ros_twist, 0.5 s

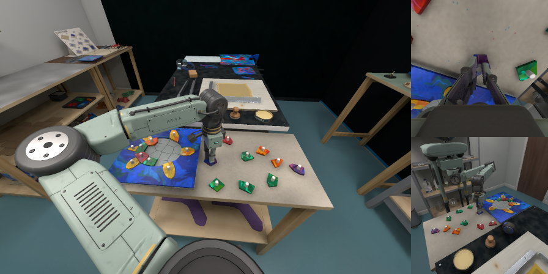R 635 20 29, 0 0 -100, -92 -38 0, 10. Base. Camera 239 7 494, 74 6 -67, 9 -100 0

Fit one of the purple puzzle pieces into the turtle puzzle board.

twist: {linear: {x: 0.001, y: 0.008, z: 0.038}, angular: {x: 0.00, y: 0.00, z: 0.03}}
gripper: {position: 0.008}
cmd_vel: {linear: {x: 0.000, y: 0.000}, angular: {z: 0.000}}
